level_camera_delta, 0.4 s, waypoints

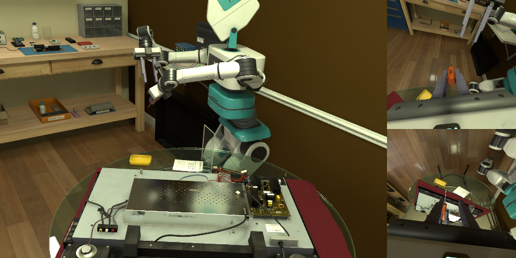R -181 550 1753, 20 82 -54, 93 0 36, 46. L -147 592 1597, -32 64 70, 73 -31 61, 23. Base. Camera 888, 3 42 91, 100 -6 0

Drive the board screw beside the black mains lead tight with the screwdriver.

R500500500500500500500 L496530565511500494478 B500500500
